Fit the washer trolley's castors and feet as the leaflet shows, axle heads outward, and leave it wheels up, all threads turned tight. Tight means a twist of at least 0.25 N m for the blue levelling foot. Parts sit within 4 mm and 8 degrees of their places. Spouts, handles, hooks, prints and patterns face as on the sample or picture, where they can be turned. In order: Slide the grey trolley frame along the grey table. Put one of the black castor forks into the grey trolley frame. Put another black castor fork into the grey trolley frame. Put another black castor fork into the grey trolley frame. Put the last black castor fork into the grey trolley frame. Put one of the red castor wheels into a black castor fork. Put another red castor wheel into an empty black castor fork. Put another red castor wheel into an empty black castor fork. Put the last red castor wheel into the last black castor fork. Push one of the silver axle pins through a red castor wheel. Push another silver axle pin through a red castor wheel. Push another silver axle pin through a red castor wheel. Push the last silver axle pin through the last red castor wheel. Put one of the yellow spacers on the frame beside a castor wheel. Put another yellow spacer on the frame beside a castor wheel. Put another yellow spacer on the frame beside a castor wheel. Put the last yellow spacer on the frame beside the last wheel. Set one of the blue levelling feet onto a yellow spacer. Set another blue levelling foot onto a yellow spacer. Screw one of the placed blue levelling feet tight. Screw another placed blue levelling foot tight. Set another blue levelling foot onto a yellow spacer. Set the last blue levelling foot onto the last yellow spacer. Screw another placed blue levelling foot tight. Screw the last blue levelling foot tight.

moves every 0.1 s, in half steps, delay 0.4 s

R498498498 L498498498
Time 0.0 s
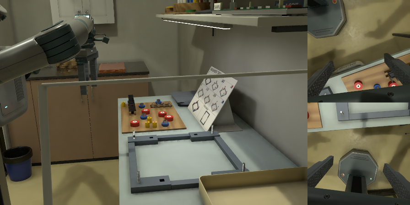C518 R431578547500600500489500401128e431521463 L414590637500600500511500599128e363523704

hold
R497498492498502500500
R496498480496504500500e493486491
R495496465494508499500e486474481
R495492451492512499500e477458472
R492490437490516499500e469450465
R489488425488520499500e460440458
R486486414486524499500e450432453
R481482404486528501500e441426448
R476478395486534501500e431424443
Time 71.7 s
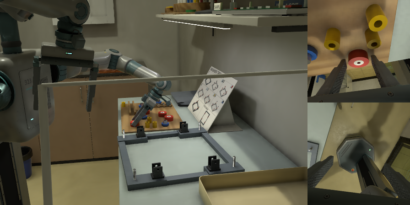C518 R436564441480598503409482464128e395480375 L469645622438579498503500400063e440562660

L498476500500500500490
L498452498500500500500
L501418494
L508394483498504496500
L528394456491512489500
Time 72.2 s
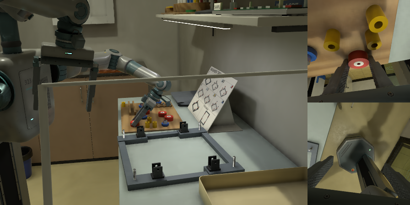C518 R436564441480598503409482464128e395480375 L469645622438579498503500400048e439563660

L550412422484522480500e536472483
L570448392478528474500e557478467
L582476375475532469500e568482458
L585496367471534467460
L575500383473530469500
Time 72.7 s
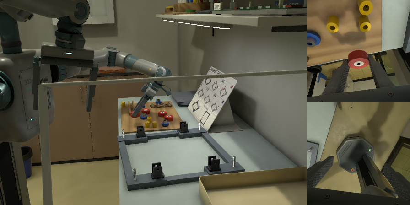C518 R436564441480598503409482464128e395480375 L470631620440580498502499400049e438559661

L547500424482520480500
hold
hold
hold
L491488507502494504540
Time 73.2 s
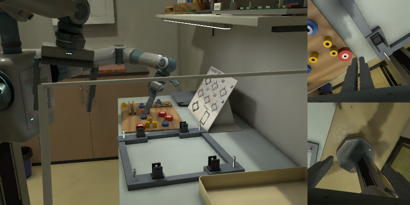C518 R436564440480598503409482464128e395480375 L488623594459591495475483405000e451555653

L484480517507488509540
L471480535512474517540
L459488552518460526523
L445502569523448534500
L441516575527444537500
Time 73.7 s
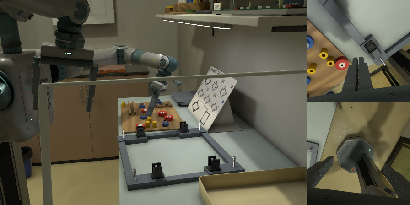C518 R436564441480598503409482464128e395480375 L490623590462592493471481406003e453555652

L450544564523452532500
L464568545518464524500
L478572524509480513500
L489558509
L496532502
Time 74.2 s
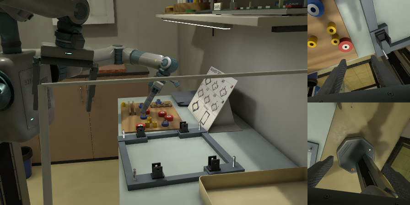C518 R436564440480598504409482464128e395480375 L482621602447584491503491400063e447556656

L498514500
hold
hold
L498498498
L498500498
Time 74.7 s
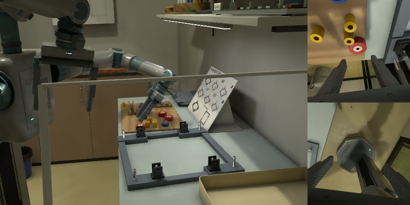C518 R436564441480598503409482464128e395480375 L477634608440579487520500402063e445561657

L498510496
L498522496
L498536498
L498544498e513508491
L498542500
L498532500
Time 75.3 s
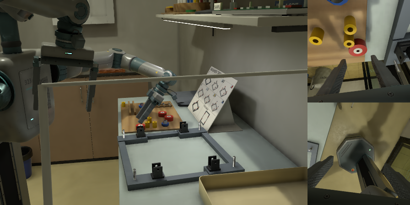C518 R436564441480598503409482464128e395480375 L477636608440579487520500402063e445561657

L498518498
L498508498502500500460
L498500498500500500460
L498498500500500500460
L498498500500500498490
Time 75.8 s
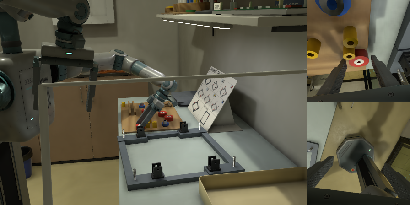C518 R436564441480598503409482464128e395480375 L477644608440579487520500402063e447563655

L498494500500500498490
L498478498500500500490
L498454498500500500500
L503420494
L507396487498504496500
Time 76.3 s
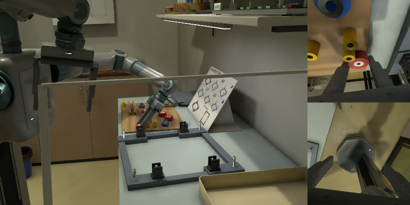C518 R436564440480598503409482464128e395480375 L477645608440579488520500402048e448563655

L526394458491514487500
L547410426484526478500
L568444396479536468500
L580474379475540464500e567486454
L587494370472542459500e567490448
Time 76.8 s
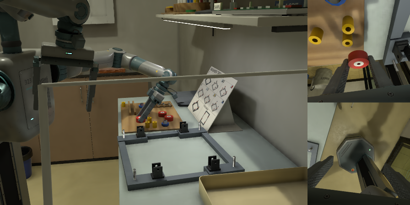C518 R436564441480598503409482464128e395480375 L478632606441580488519499402048e446560656

L587500368470542459500e565492446
L587502368470544457500
L587502366470544457500
L587502366470544457500
L589500364470542457500
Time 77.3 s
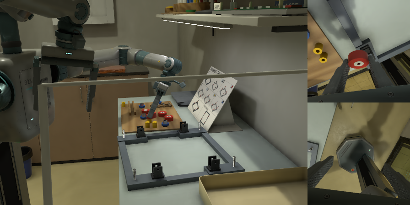C518 R436564440480598503409482464128e395480375 L494623584459590488489482402048e456556649

L589500366470542457500
L587498364470542457500
L587498364470544457500
L587496364470544457500e544526434
L587496364470544455500e543528432
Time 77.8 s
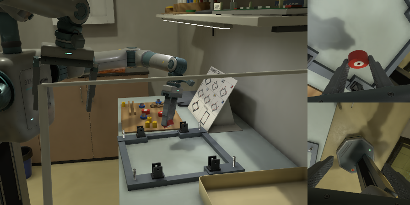C518 R436564440480598503409482464128e395480375 L514623555483596477451471418048e470557637

L585496363470542455500e539532431
L583496363470542457500e537538427
L583494365470542457500
L578496375472540459500
L569500390475534464500
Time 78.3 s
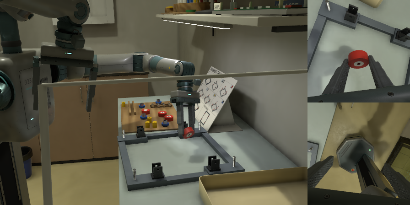C518 R436564440480598503409482464128e395480375 L533623525502591459419478446048e480562622

L550514422482524474500
L528526456488514483500
L512524483
hold
hold
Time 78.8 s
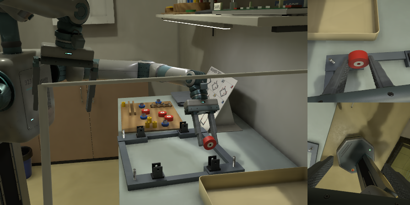C518 R436564440480598504409482463128e395480375 L550622498511579440403496476048e488570606

hold
hold
hold
hold
L498500504
hold
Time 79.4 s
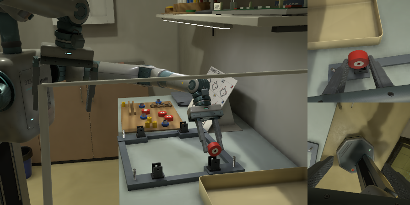C518 R436564440480598504409483463128e395480375 L553626494513576437402500480048e489575602

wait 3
L500504498
L500510496
L501514494
L500512496
L498510496
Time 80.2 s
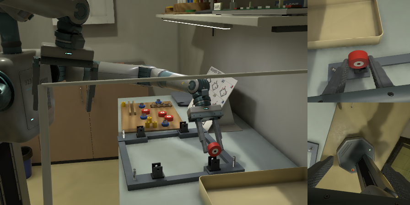C518 R436564440480598504409482464128e395480375 L553626495513576437402500480048e489575602

L498510498498500500500
L496512500486500497500
L496516504472500495500
L495524508467500493500
L499528508471500493500
